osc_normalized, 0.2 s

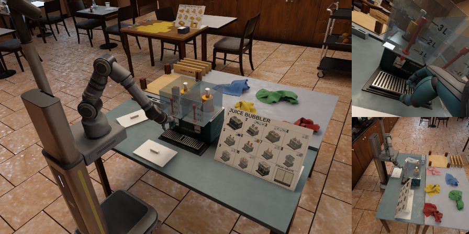R 325 -277 143, 8 23 -97, 95 -31 1, 26, tips 12 20 105, 17 59 106, 3 59 105. Base. Camera -553 -1082 1005, 64 54 -55, 61 -79 -7

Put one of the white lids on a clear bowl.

[0.013, 0.000, -0.005, 0.000, 0.000, 0.000, 0.38, 0.000, 0.000, 0.000, 0.000, 0.000, 0.000, 0.000, 0.000, 0.000, -0.055, -0.001, 0.000]
